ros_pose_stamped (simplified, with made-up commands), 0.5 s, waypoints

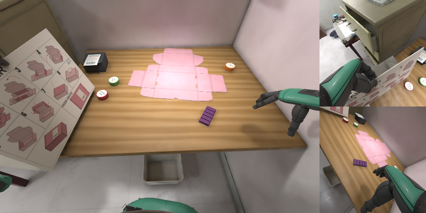R 420 -299 161, -1 1 -100, 82 58 0, 96, tips 15 -12 123, 21 106 124, 4 106 125, -13 107 122, -28 104 102. L 387 496 317, 34 -30 -89, -5 -95 30, 0, tips 16 -39 124, 21 -53 125, 5 -52 126, -12 -51 121, -27 -50 109. Base. Head 8 45. Camera 119 12 527, 63 10 -77, 15 -99 -1
right_pose: {position: {x: 0.4197, y: -0.2991, z: 0.1614}, orientation: {x: -0.460, y: -0.888, z: -0.001, w: 0.005}}
right_gripper: {position: 0.0960}
right_thumb: {thumb_x: 0.0150, thumb_y: -0.0121, thumb_z: 0.1231}
right_index: {index_x: 0.0211, index_y: 0.1057, index_z: 0.1242}
right_middle: {middle_x: 0.0040, middle_y: 0.1063, middle_z: 0.1253}
right_ring: {ring_x: -0.0125, ring_y: 0.1067, ring_z: 0.1216}
right_little: {little_x: -0.0281, little_y: 0.1044, little_z: 0.1022}
left_pose: {position: {x: 0.3866, y: 0.4956, z: 0.3167}, orientation: {x: 0.973, y: 0.001, z: 0.172, w: 0.154}}
left_gripper: {position: 0.0000}
left_thumb: {thumb_x: 0.0156, thumb_y: -0.0394, thumb_z: 0.1241}
left_index: {index_x: 0.0208, index_y: -0.0530, index_z: 0.1251}
left_middle: {middle_x: 0.0046, middle_y: -0.0516, middle_z: 0.1257}
left_ring: {ring_x: -0.0123, ring_y: -0.0505, ring_z: 0.1209}
left_little: {little_x: -0.0270, little_y: -0.0497, little_z: 0.1086}
base: {forward: 0.0000, left: 0.0000, turn_left: 0.000}
head: {pan: 0.148, tilt: 0.788}

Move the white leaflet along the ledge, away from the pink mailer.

right_pose: {position: {x: 0.4198, y: -0.2994, z: 0.1613}, orientation: {x: -0.460, y: -0.888, z: -0.001, w: 0.005}}
right_thumb: {thumb_x: 0.0149, thumb_y: -0.0120, thumb_z: 0.1231}
right_index: {index_x: 0.0211, index_y: 0.1056, index_z: 0.1243}
left_pose: {position: {x: 0.3704, y: 0.5352, z: 0.3149}, orientation: {x: 0.967, y: 0.098, z: 0.184, w: 0.144}}
left_thumb: {thumb_x: 0.0155, thumb_y: -0.0563, thumb_z: 0.1171}
left_index: {index_x: 0.0201, index_y: -0.0430, index_z: 0.1211}
left_middle: {middle_x: 0.0048, middle_y: -0.0453, middle_z: 0.1225}
left_ring: {ring_x: -0.0122, ring_y: -0.0501, ring_z: 0.1208}
left_little: {little_x: -0.0274, little_y: -0.0503, little_z: 0.1093}
base: {forward: -0.0002, left: 0.0000, turn_left: 0.000}
head: {pan: 0.146, tilt: 0.787}
